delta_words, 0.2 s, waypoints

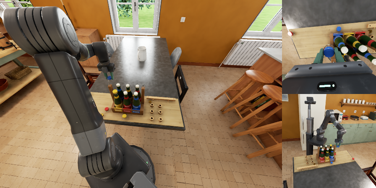R -247 467 591, -1 100 0, 99 1 -10, 35. Base. Head -49 48. Camera 763, 0 74 67, 100 0 0

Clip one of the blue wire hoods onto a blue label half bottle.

R right 43 up 9 near 21 tipaway 0 close 13 B500500500 E501500
